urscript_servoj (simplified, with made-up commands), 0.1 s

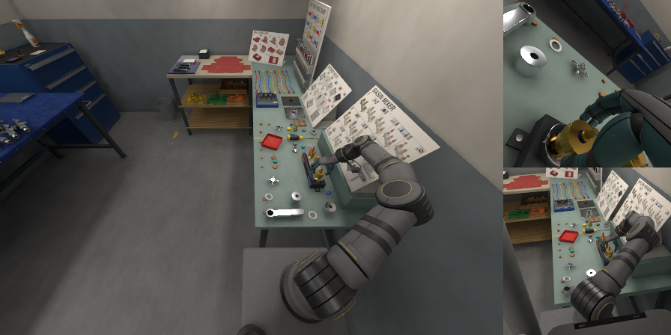R joints 59 64 50 66 -8 70 -98, 514 -172 888, 0 0 -100, 28 96 0, 44, tips 13 11 105, 20 67 105, 5 67 106. Torso joints 548. Base. Head 0 50. Camera 17 158 1516, 64 0 -77, 0 -100 0
servoj([1.0340, 1.1215, 0.8755, 1.1542, -0.1456, 1.2230, -1.7141])
rq_move(116)
set_thumb([0.013, 0.011, 0.105])
set_index([0.020, 0.067, 0.105])
set_middle([0.005, 0.067, 0.106])
set_torso([0.548])
set_base([0.000, 0.000, 0.0000])
set_head([-0.0011, 0.8729])

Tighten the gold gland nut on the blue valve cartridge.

servoj([1.0371, 1.1165, 0.8748, 1.1614, -0.1410, 1.2107, -1.7015])
rq_move(150)
set_thumb([0.013, 0.017, 0.105])
set_index([0.020, 0.062, 0.105])
set_middle([0.005, 0.061, 0.106])
set_base([0.000, 0.000, -0.0004])
